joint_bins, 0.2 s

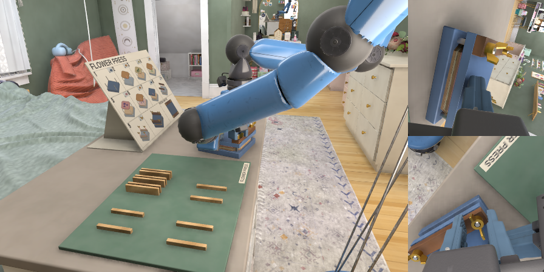R joints -18 7 92 0 -99 -126, 461 -92 74, 1 0 -100, 59 80 0, 30. L joints -15 28 35 71 -68 -21, 520 -105 59, -4 -90 -43, -2 -43 90, 0. Torso joints 752. Base. Camera 354 680 362, 24 -90 -36, -97 -25 -2

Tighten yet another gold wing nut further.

128 128 128 128 128 128 30 128 128 128 128 128 128 1 128 128 128 128
